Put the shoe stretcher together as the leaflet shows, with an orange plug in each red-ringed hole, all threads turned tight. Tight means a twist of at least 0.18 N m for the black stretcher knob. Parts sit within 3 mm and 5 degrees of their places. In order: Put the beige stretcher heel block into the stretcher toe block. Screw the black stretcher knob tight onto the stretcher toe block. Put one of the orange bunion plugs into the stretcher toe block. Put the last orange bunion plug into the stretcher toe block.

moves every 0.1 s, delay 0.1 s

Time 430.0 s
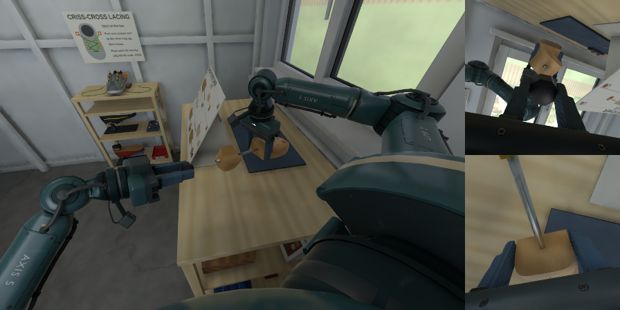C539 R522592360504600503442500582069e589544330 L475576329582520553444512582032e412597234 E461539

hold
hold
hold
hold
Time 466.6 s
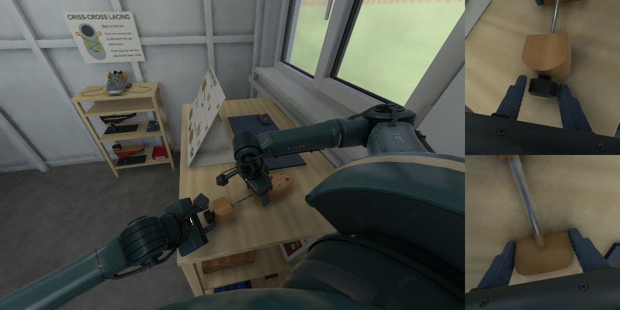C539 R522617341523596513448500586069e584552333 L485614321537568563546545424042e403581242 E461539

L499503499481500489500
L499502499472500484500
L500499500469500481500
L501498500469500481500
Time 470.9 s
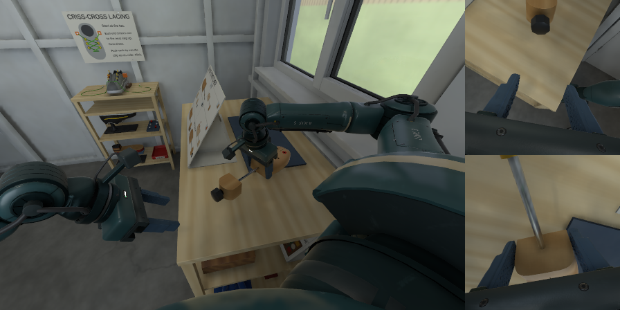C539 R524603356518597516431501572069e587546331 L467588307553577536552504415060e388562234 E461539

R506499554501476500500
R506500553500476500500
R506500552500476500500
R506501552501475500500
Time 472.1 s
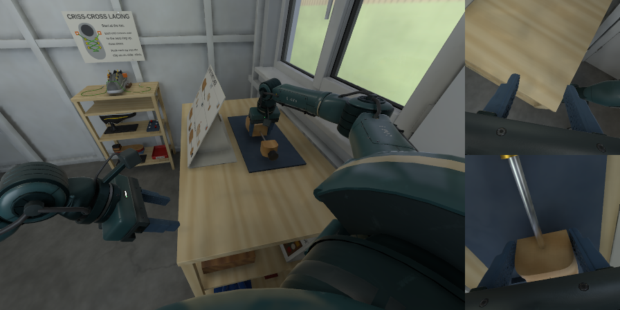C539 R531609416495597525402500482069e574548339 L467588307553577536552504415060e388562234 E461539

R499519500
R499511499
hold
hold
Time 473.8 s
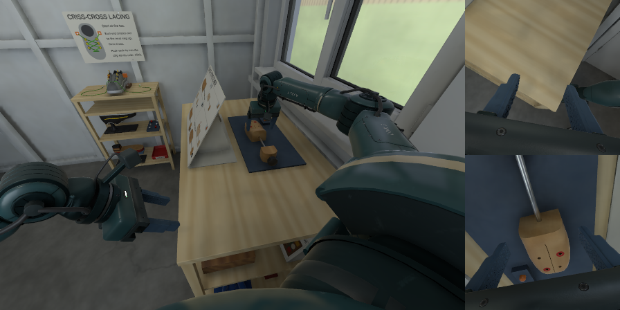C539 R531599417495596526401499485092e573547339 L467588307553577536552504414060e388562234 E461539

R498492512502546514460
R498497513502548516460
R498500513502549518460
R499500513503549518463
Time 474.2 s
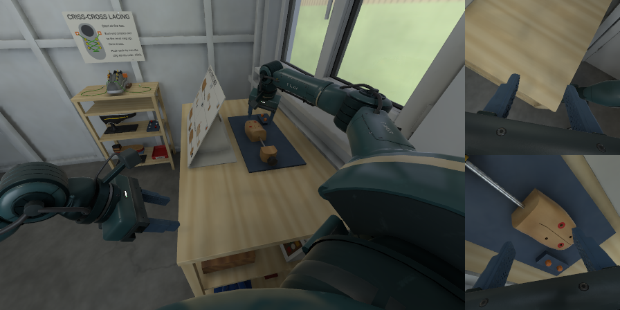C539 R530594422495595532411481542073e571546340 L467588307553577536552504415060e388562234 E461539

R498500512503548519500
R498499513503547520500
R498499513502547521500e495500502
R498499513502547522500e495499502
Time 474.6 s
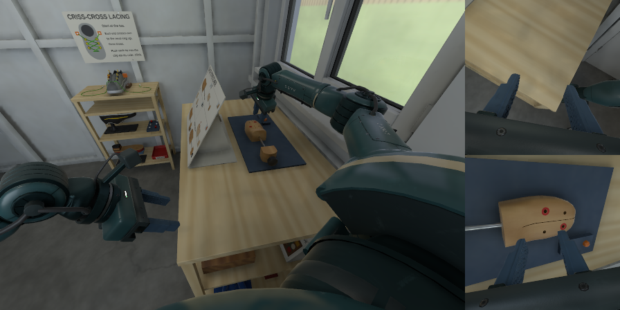C539 R529593428494591540475460588036e569547341 L467588307553577536552504415060e388562234 E461539

R498499512502546523500
R499499512502546523500
R498499512502546524500
R497499513502545525500
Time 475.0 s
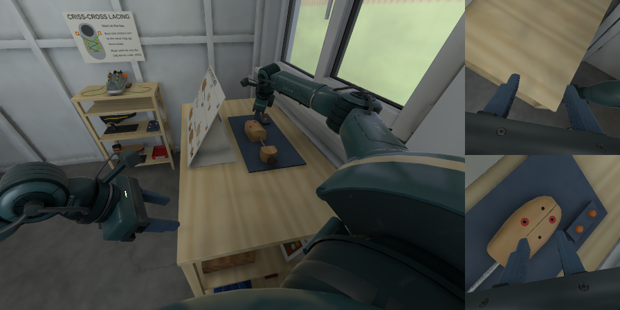C539 R529593432494589546538460583036e568547341 L467588307553577536552504415060e388562234 E461539

R498499513502544526500
R499499512502543526500
R498499510502538524500
R498499509502532521500
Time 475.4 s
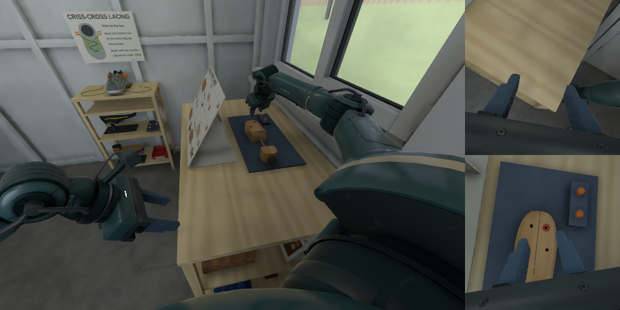C539 R528593438494585552590482540036e565549342 L467588307553577536552504415060e388562234 E461539

R499500506501519513500
hold
hold
hold
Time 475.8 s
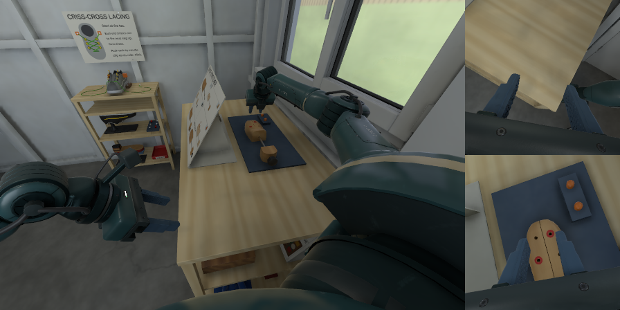C539 R527593440494583555599500511036e564550342 L467588307553577536552504415060e388562234 E461539

R502500500500501500500 B500500501
R505500499 B499499503
R509500499500501500500 B498498507
R513500498500502500500 B496496511
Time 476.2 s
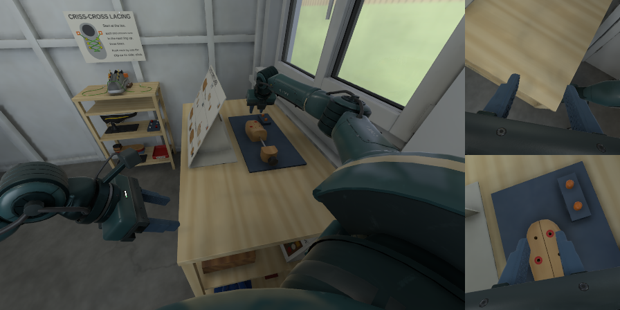C539 R529593440494583555600500510036e565550342 L467588307553577536552504414060e388562234 E461539

R515500498500503500500 B495495515
R518500497500504499500 B495494517
R521500497500504500500 B495493520
R523500496500504500500 B494493521
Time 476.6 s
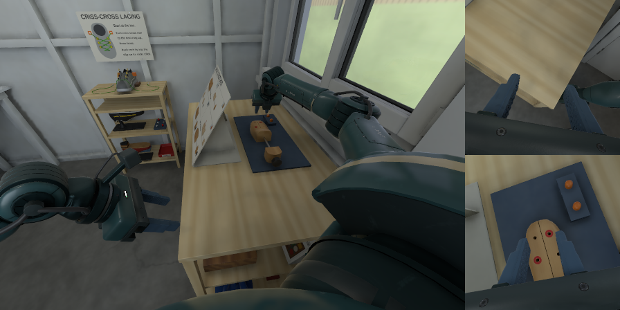C539 R535592439497583556600500505036e569550340 L467588307553577536552504414060e388562235 E461539

R525500496500504500500 B493493523
R524499495500504500500 B493493522
R522500495500505500500 B493492522
R521501495500505500500 L500500500 B494493521
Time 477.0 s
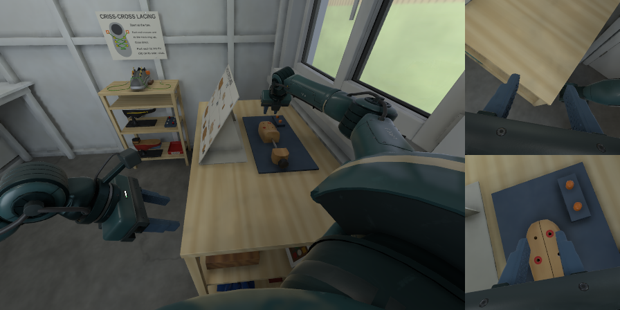C539 R546592437501583556600500498036e577549338 L467588307554577536552504415060e388562234 E461539

R520500495500504500500 B494494519
R517499495500503500500 B495495516
R514500496500502500500 B496495513
R510501497500502500500 L500500500 B497496510
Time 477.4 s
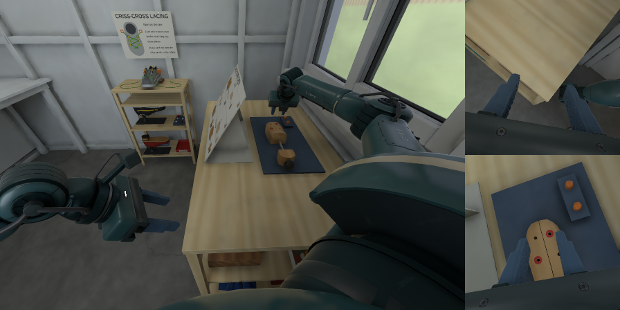C539 R553592435503583556600500494036e581549335 L467588307553577536552504415060e388562234 E461539

R506500499 B498498507
hold
R501500499
R502501499 B500500501
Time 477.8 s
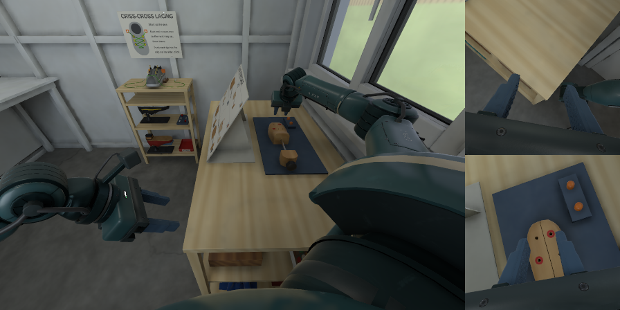C539 R555592435504583556600500492036e582548335 L467588307553577536552504415060e388562234 E461539

R503500499 B499499503
R504500499500501500500 B499498504
R505500499 B499498505
R507501498500501500500 B498498506
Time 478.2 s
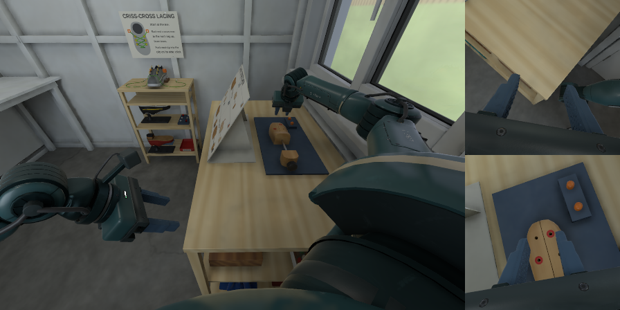C539 R556592434505583556600500491036e583548334 L467588307553577536552504415060e388562234 E461539

R507500497500501500500 B498498507
R508499497500502500500 B497497508
R509500497500502500500 B497497509
R510500497500502500500 B497497510
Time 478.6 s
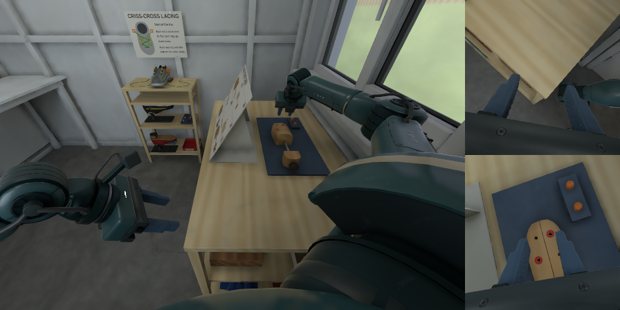C539 R559593433506583556599500489036e585548333 L467588307553577536552504415060e388562234 E461539

R511500496500502500500 B497497510
R511500496500502500500 B497496511
R514500495500503500500 B496496512
R514500495500503500500 B496495514
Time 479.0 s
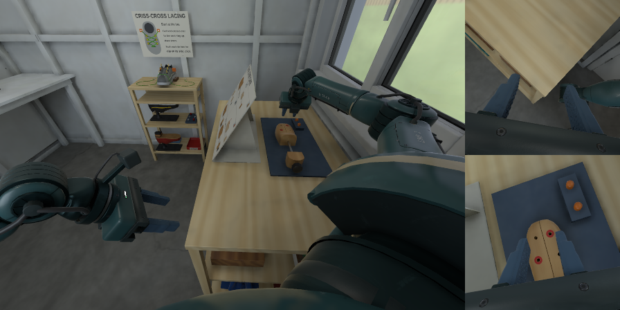C539 R564592431508583556599500486036e588547331 L467588307553577536552504414060e388562234 E461539

R514500495500503500500 B496495515
R515500494500503500500 B496495515
R516500494500503500500 B495495515
R516499493500503500500 B495495516
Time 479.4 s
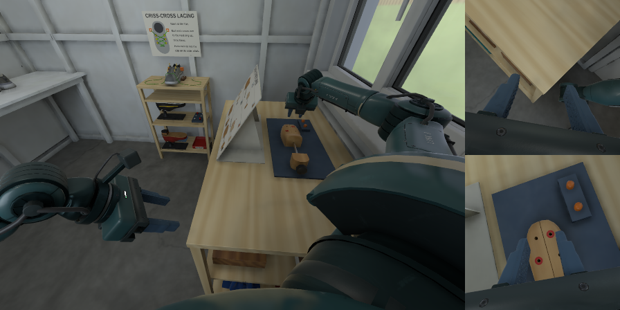C539 R571593429510583555598500481036e592546328 L467588307554577536552504414060e388562234 E461539

R516500493500503500500 B495495517
R517500492500504500500 B495494517
R517500492500504500500 B495494517
R518500492499504500500 B495494518
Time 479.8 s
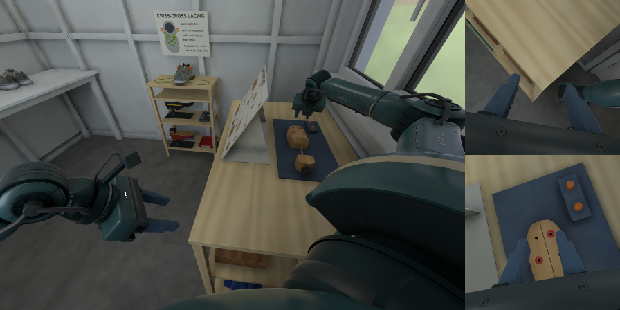C539 R577592426513583555597500477036e595545325 L467588307554577536552504414060e387562234 E461539

R517500491499503500500 B494494518
R517500490500503500500 B494494519
R519500490500504500500 B494494519
R518500491500504500500 B495494519
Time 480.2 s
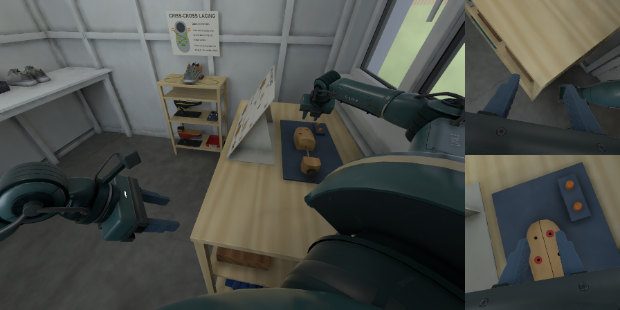C539 R584593422515583554596500472036e599543321 L467588307553577536552504414060e387562235 E461539

R517500490500504500500 B495494519
R518500490500504500500 B494494519
R517500490500504500500 B494494519
R517500489500503500500 B494493518
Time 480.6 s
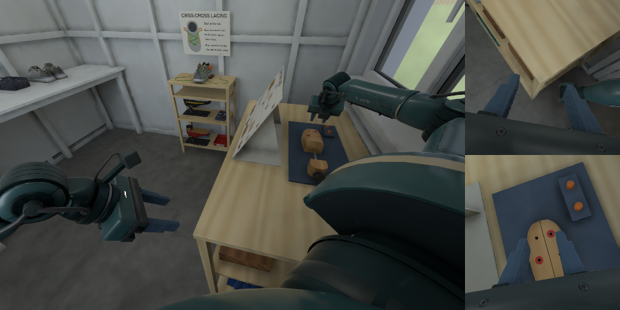C539 R592592418519583553594500466036e603541317 L467588307554577536552504414060e387562235 E461539

R516500489500503500500 B495493518
R517500489500504500500 B495494518
R516500489500504500500 B495495518
R515500489500503500500 B494495517
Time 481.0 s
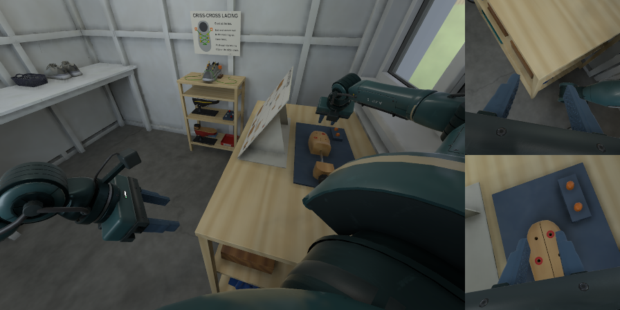C539 R599593413521583552592500462036e606539312 L467588307553577536552504415060e387562234 E461539

R515500489500503500500 B495494517
R515500490500503500500e506499492 B495494517
R513500490500503500500 B495494516
R512500490500503500500 B495495515
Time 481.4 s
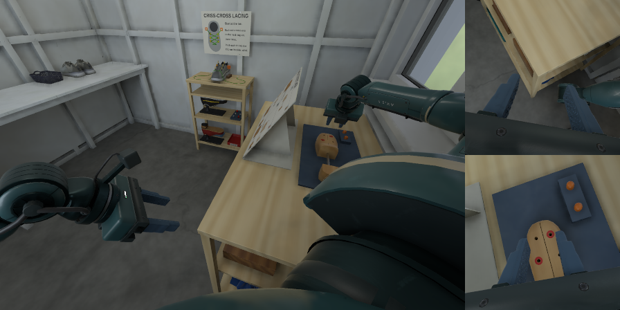C539 R605593409524583551591500458036e609537308 L467588307553577536552504414060e387562234 E461539

R513500489500503500500 B496495515
R512500491499503500500 B496496514
R511500491499503500500 B496496513
R510500491500503500500 B496496512
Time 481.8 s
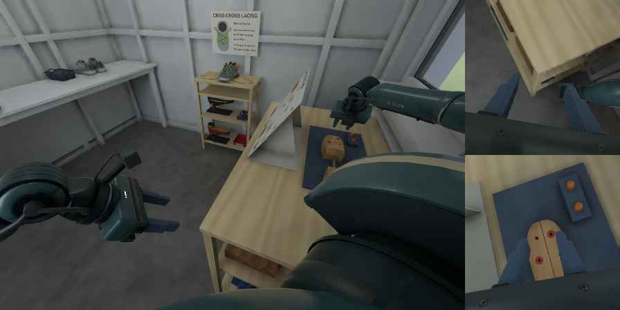C539 R610593404526583549588500453036e611536304 L467588307553577536552504415060e388562234 E461539

R509500492 B496496512
R509500493500502500500 B497496511
R508499493500502500500 B497497510
R507500494500502500500 B498497509
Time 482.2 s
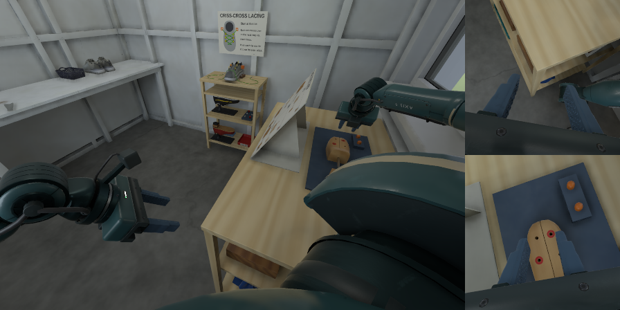C539 R614593401528583549587500450036e612534301 L467588307553577536552504415060e388562234 E461539

R505500495 B498497508
R505500495500501500500 B498498507
R505500496500501500500 B498498505
R504500496500501500500 B498499504
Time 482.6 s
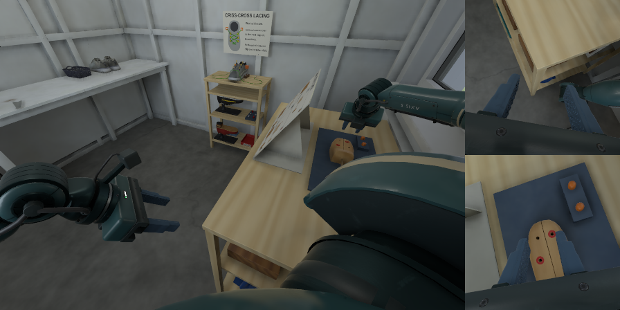C539 R616593399528583548586500449036e613533300 L467588307553577536552504415060e388562234 E461539

R503501498500501500500 B499499504
R502501498
R501499499
hold
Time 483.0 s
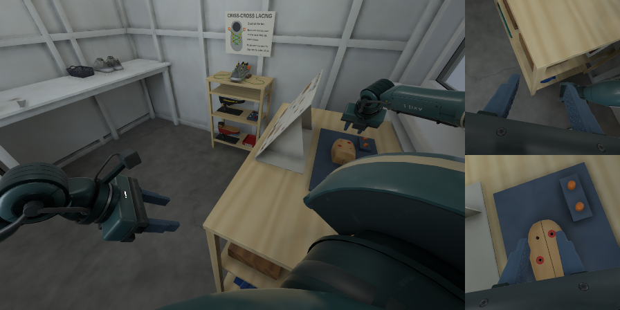C539 R617593398529583548586500448036e613533299 L467588307553577536552504415060e388562234 E461539

hold
R515503507500502500500
R531505515501504499500
R544508523501506499500
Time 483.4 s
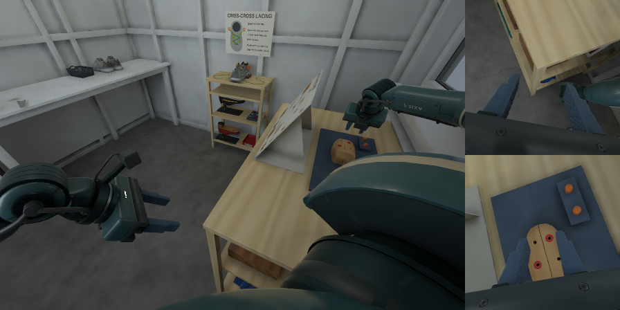C539 R621593400530583548585500447036e613533300 L467588307553577536552504415060e388562234 E461539

R550509526501507499500
R549512525501507499500
R543514521501506499500
R534517517501505499500
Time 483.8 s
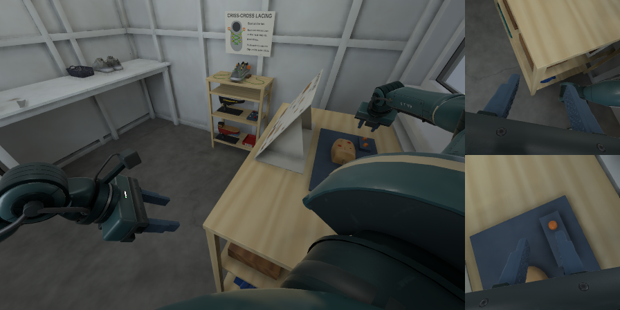C539 R640598410535582545579500439036e607538311 L467588307553577536552504415060e388562234 E461539

R521523511
R510524505501501499500
R504514502
hold
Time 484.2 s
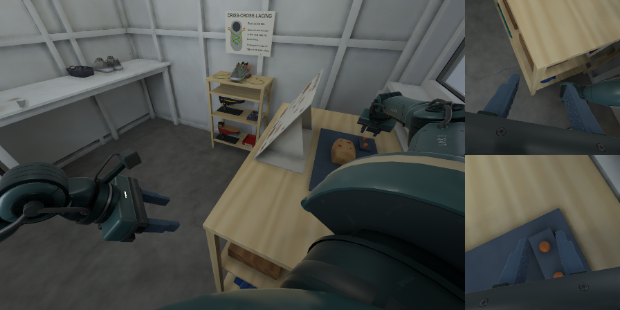C539 R648606414537581545577500436036e599545321 L467588307553577536552504415060e388562234 E461539

hold
hold
hold
R499505500
R499510501500500500494
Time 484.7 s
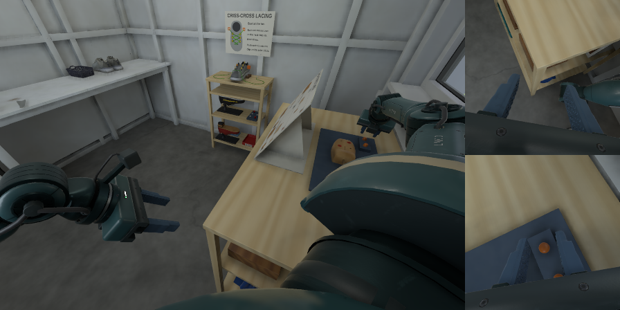C539 R648606414537581545577500436036e598546322 L467588307553577536552504415060e388562234 E461539

R499512501
R499510501
R499508500
R499507500
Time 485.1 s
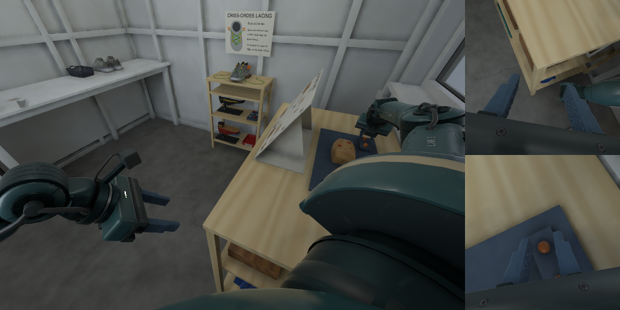C539 R648611414537581545577500436030e597548323 L467588307553577536552504415060e388562234 E461539

R500504500
hold
hold
hold
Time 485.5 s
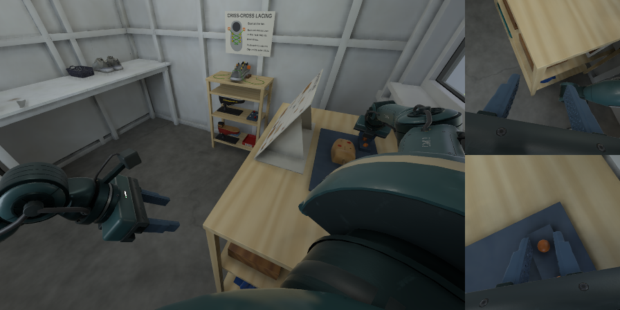C539 R648612414537581545577500436030e596549324 L467588307553577536552504414060e388562234 E461539

R500500500500500500470
hold
hold
hold
hold
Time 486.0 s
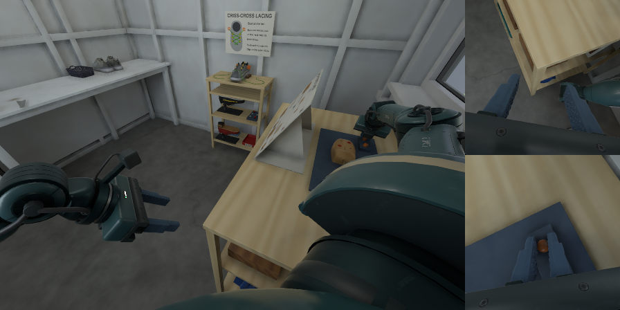C539 R648612414537581545577500436015e596549324 L467588307553577536552504414060e388562234 E461539

hold
R500497500
R500491500
R500484500
R500479500
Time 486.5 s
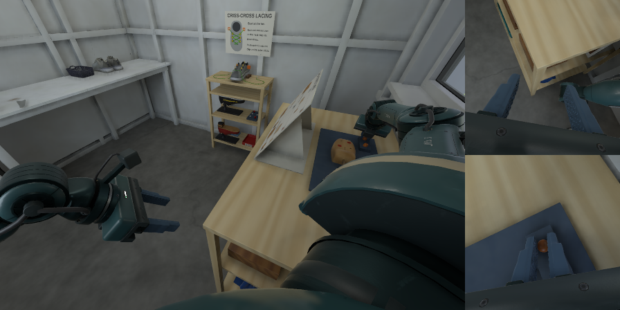C539 R648611414537581545577500436015e597548323 L467588307553577536552504415060e388562234 E461539

R495477497
R487475492
R476479485
R465489479e524483466
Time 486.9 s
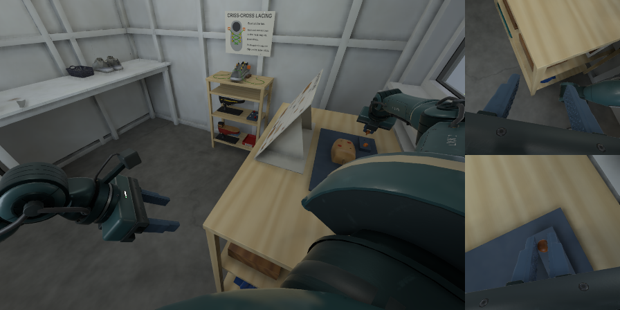C539 R645602413537581545577500436015e602543318 L467588307553577536552504414060e388562234 E461539

R457498475e520487469
R453502473
R456504473
R465507479
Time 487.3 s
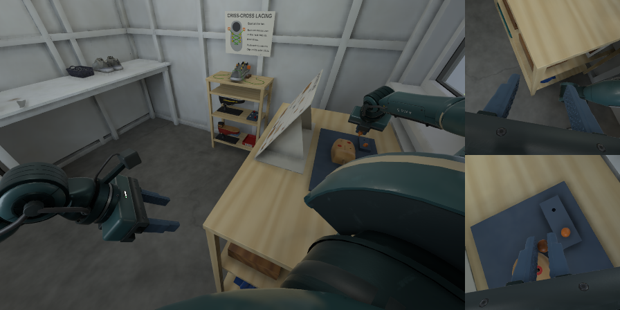C539 R627599402538580546577500436015e611535303 L467588307553577536552504414060e388562234 E461539

R477509486
R489507494
hold
hold
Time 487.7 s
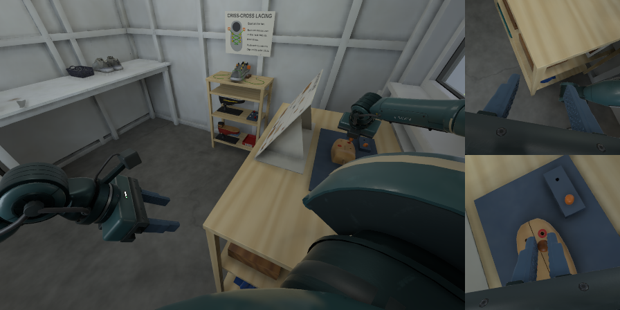C539 R619601397538581545577500436015e612534301 L467588307553577536552504414060e388562234 E461539

hold
R504502505
R507503510
R509505512
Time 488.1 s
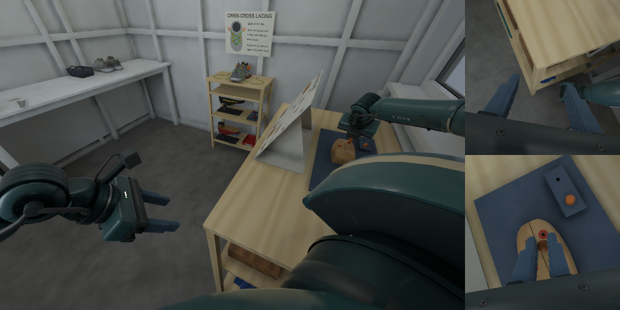C539 R620602398537581545577500436015e612534302 L467588307553577536552504415060e388562234 E461539

R508505510
R504505506
R502504502
R500504500
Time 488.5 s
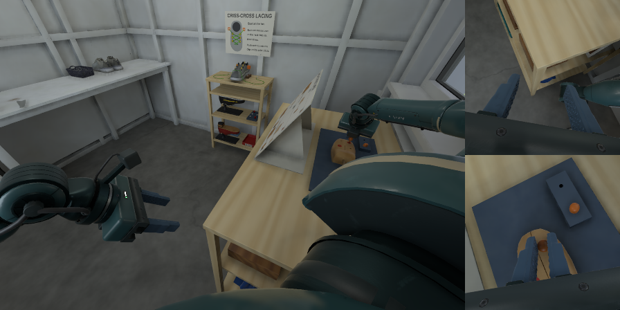C539 R622604402537581545577500436015e610536305 L467588307553577536552504415060e388562234 E461539

R500504500
R499505500
R500505500
R500504500
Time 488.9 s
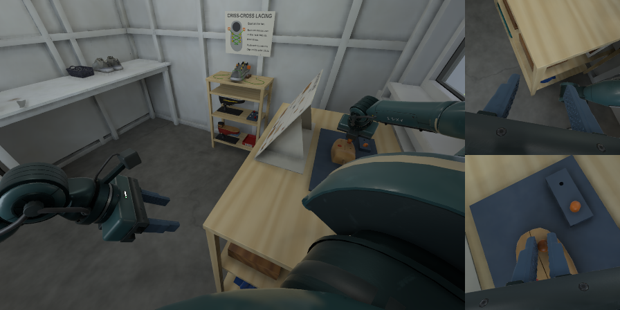C539 R623605402538581545577500436015e610536306 L467588307553577536552504415060e388562234 E461539

hold
hold
hold
R500503500
R500506500
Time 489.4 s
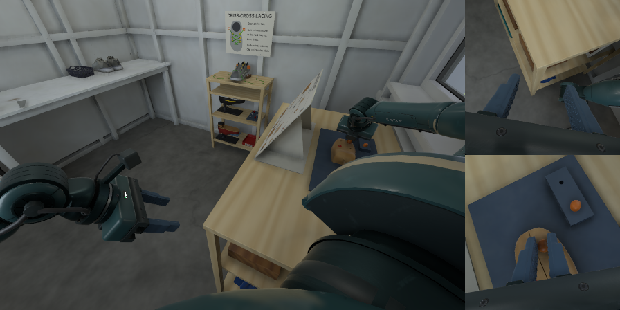C539 R623606402538581545577500436015e610536306 L467588307553577536552504415060e388562234 E461539

hold
R500502500500500500511
hold
hold
